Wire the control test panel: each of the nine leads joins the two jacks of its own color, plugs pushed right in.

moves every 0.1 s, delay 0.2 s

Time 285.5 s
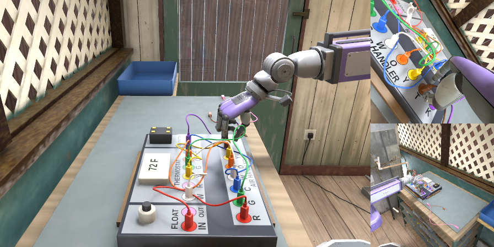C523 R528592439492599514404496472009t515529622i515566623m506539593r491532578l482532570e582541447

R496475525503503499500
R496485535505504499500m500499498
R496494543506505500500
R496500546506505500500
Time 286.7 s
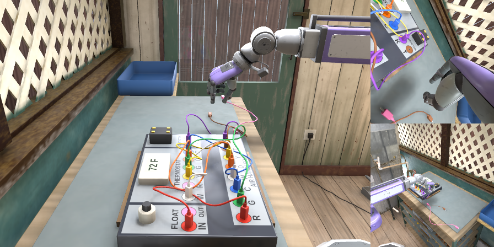C523 R523581484496594533401500488009t515528622i515567623m506536587r491532578l482532570e577533472

R498516546507505501500
R498518546506505500500
R498520543506505500500
R498520539506505500500
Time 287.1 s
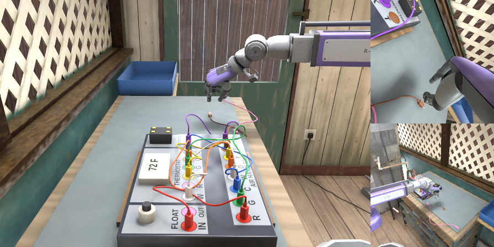C523 R522587505498591542400500495009t515528622i515567623m506536587r491532578l482532570e575539483

R499518531505504500500
R499515521503502500500
R500511511502501501500
R500507505
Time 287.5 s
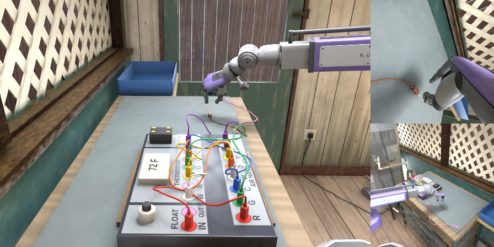C523 R521596522501588548400501502009t515528622i515567623m506536587r491532578l482532570e572547493

hold
hold
R501499500
hold
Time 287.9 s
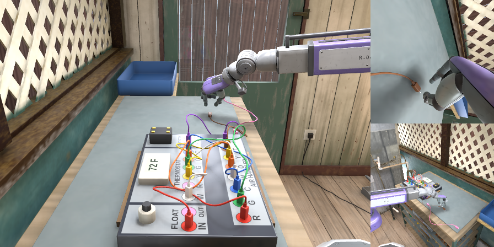C523 R521599525501587550400500503009t515528622i515567623m506536587r491532578l482532570e572550495

hold
R501500499
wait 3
R500501500503501500500
R500503500506501499500
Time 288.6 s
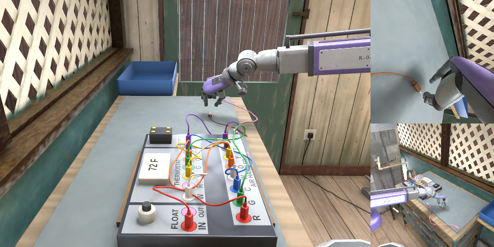C523 R521599525501587550400500503009t515528622i515567623m506536587r491532578l482532570e572551494

R500507499510501499500
R500511498514501499500
R500513498517500499500
R500513498517500499500
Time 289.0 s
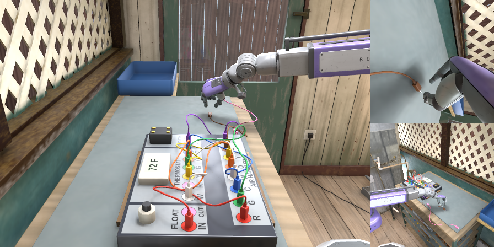C523 R521602525503581559400500504009t515528622i515567623m506536587r491532578l482532570e571556489

R500512498514501500500
R500511498511501500500t500502500i500497500
R501510500507500500500t500505500i501494499
R501509500
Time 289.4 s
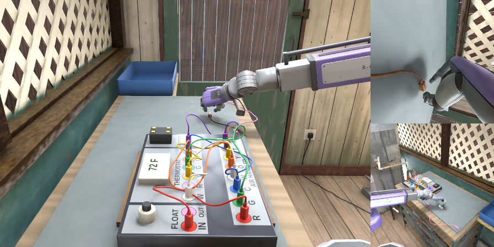C523 R520606524504567574400500505009t515528622i515567623m506536587r491532578l482532570e570563483

R501507500501500500500t500504500
R500504500t500504500i500501500
Rt500504500i499503500
Rt501504500
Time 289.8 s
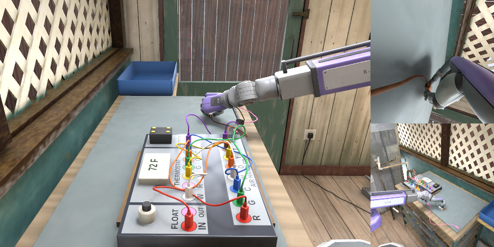C523 R521610524504562579400500505002t515533622i516561622m506536587r491532578l482532570e570569481

R501500501t501505500i499503501
Rt501505500
Rt501506500i499507501
Rt502506499
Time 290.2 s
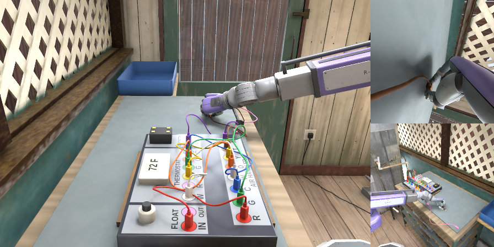C523 R521610524504562579400500505000t514535622i515564622m506536587r491532578l482532570e570569481

Rt502506499
Rt502503499i501496500
Rt502506498i501492499m500499497r500499497l501500499
Ri501492499m501498496r500499496l501499497
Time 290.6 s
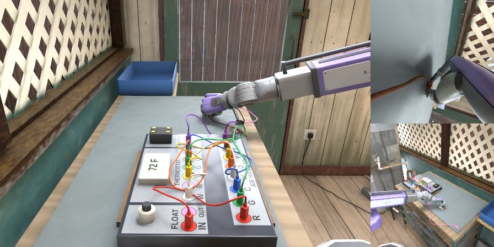C523 R521611524504562579400500505000t514538623i515571623m506537587r491532578l482532570e570569481

Rt502508497i501493499m501498496l501499496
Rt502512495i501491498m500498496r500499496l501499496
Rt503513495i502490498m500498496r500499496l501499496
Rt502510496i501492499m500498496r500499496l501500496
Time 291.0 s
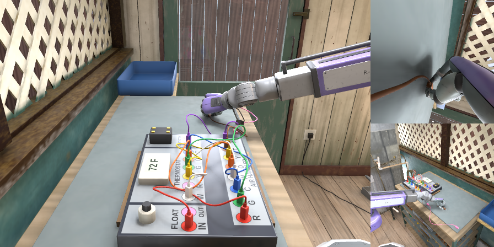C523 R521611524504562579400500505000t514539622i516564622m507536585r492531575l483531567e570569481

Rt502506498i501496500m500498496r500499496l501500496
Rt502508497i500495499m500498496r500499496l501500497
Rt502505498i500498499m500498496r500499496
R500499500t502507497i500496499m500499496r500500496
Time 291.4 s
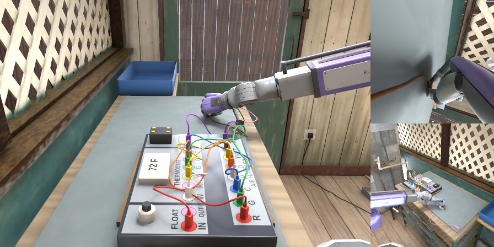C523 R521611524504562579400500505000t514540622i516564622m506535583r492530571l483531562e570569481

R500497500499500500500t502505498i501497499m501499496
R500494500497501500500m501499496l500500501
R499488498493501500500t500504499r500500499l500500502
R498483493491502501500m500499498
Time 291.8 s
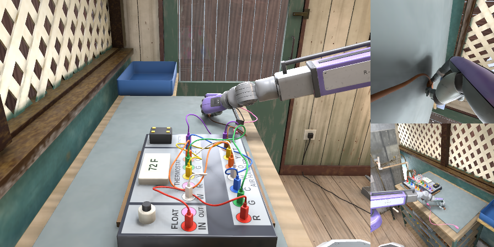C523 R520610524504562578400500505000t515540621i515565622m506534579r492529568l483531560e570569481

R496479487488502501500
R494477481486502501500
R491477476485503502500
R490479473484503502500
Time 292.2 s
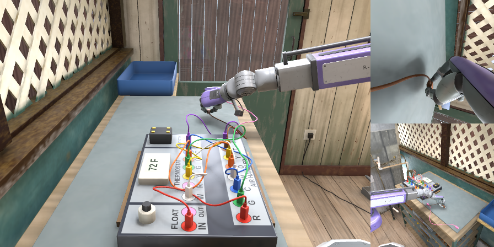C523 R519604521505572570400500508000t515540622i516565622m507534577r492529568l483530561e569560482

R491481473483503502500
R492483475483503502500t500506498i500495500
R492485476483504502500t500507497i500493499m500499498r500500498l501501500
R492486477483503503500t500508497i500492499m500499496r500500497l501501499
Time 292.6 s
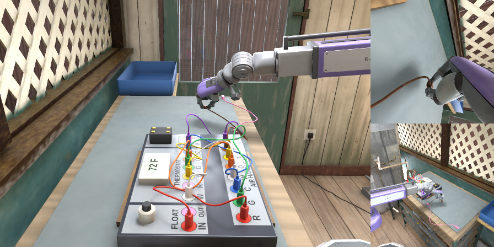C523 R515596509506586551401500512000t515540622i516565622m507534577r492529568l483530561e565548479

R493486478483503503500t501509496i501491498r500500496l501500498
R494487479483503503500t501510496i501490498m500499496r500500496
R493487479484503503500i502489498m500499496r500500496l500500498
R493487479483503504500
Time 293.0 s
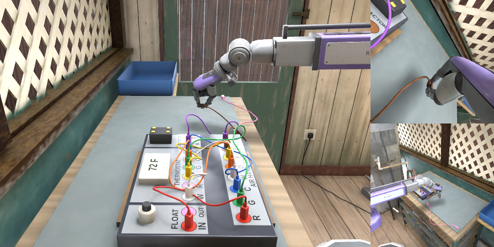C523 R512590498505596528401500517000t514540621i515564622m507533574r492529567l483531559e562540479

R493487478483503504500t501508497i501491498
R494487479483504504500t501510496i501491498l501500500
R494487479483504504500t501507498i500495499
R495487479484503504500t501508497i501494499
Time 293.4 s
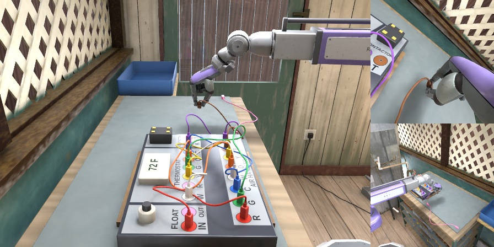C523 R508584486500600500402500522000t514540621i516563622m507532571r492529564l483531557e561534479

R495488478484503504500t502509497i501492499
R494488478483503505500t501508497i501493498m500500499
R494488479483503505500t502509497i501492499
R495489479484503505500t502510496i501491498
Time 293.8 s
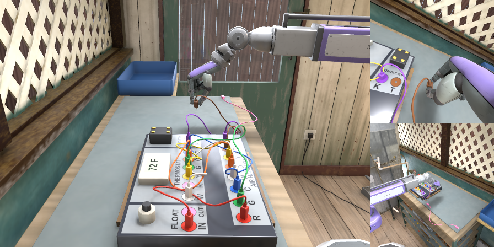C523 R506580477495598480404500527000t514540622i516564622m507532571r492529564l483531556e561532479

R495490479484503506500t502509497i501492499
R495493479484503506500t501505498i500496499
R496499482487503505500t501507498i501495499m500500501l501500502
R497507486489502504500t501505498i501496499
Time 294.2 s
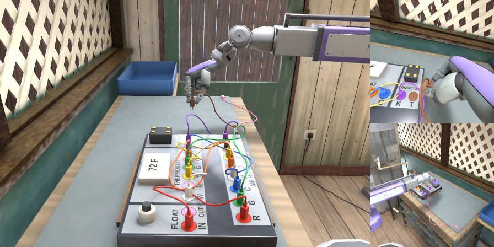C523 R502575467486589457405500531000t514540622i516563622m507532570r492529564l483531556e562532479

R499516490492501502500t501504499i501497500m500500503r499500501l501500503
R499524494495501502500m500501504r499500502l500500504
R500527497i500496499r499500502l500500504
R501528500499500500500i500495499m500501503
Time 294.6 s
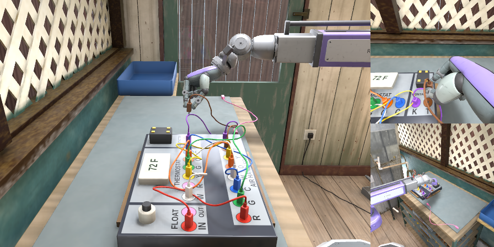C523 R501578459480580444406500534000t514540622i516565623m507532571r492529565l483531557e563539477

R501523501t501506498i500494499
R501518501t501504498i500496499
R501510500
R501505500t501504499l501500502
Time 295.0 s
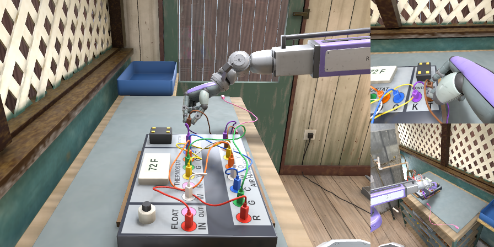C523 R500589459479579442406500534000t514540622i516564622m507533575r492529568l483531560e563549477

Rm500500501r500501500
hold
hold
R497500502
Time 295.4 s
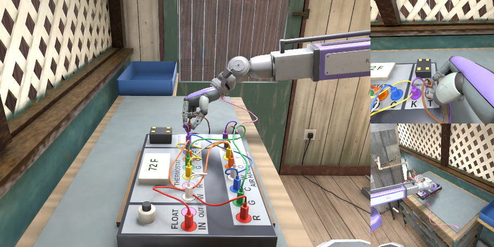C523 R500593458479579442406500534000t514539622i515564622m507534575r492530569l483530561e563551477

R494502503
R495503502
R499502501
R506501498
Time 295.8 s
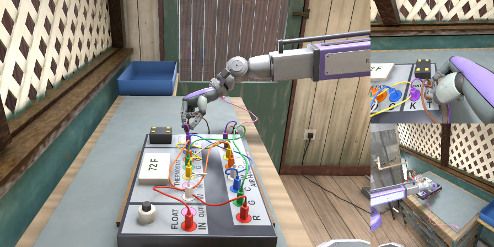C523 R499593459479579442406500534000t514539622i515564622m507534575r492530569l483530561e561552477

R513500495
R515499493
R514499494
R509500496
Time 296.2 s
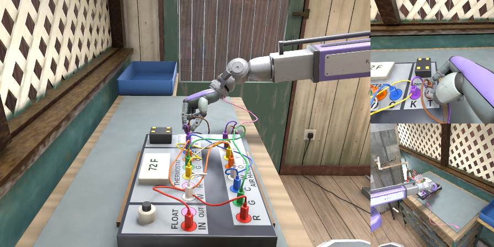C523 R501594458479579442406500534000t514539622i515564622m507534575r492530569l483530561e563553477

hold
R497499502
R494499504
R492499505
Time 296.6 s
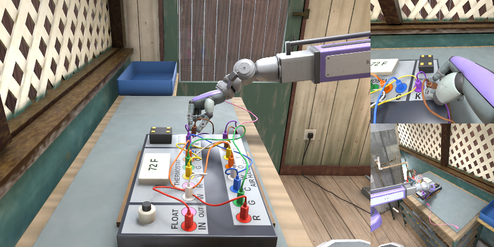C523 R504594456479579442406500534000t514539622i515564622m507534575r492530569l483530561e567553475

R493499504
R496499503
hold
hold
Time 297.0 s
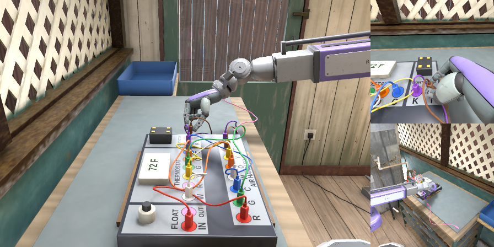C523 R501594458479579442406500534000t514539622i515564622m507534575r492530569l483530561e563553476

hold
R501499500499507499500
R501499500498513498500
R501499499498515498500
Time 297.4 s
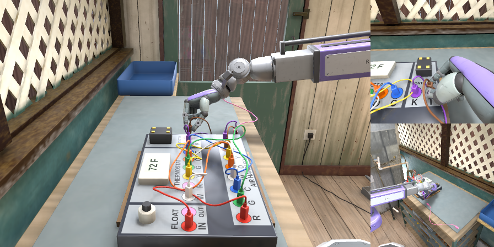C523 R501594458478579443407501538000t514539622i515564622m507534575r492530569l483530561e564552476

R501499499498515498500
R501499500498515498500
R501500499498515497500
R501500499498516497500
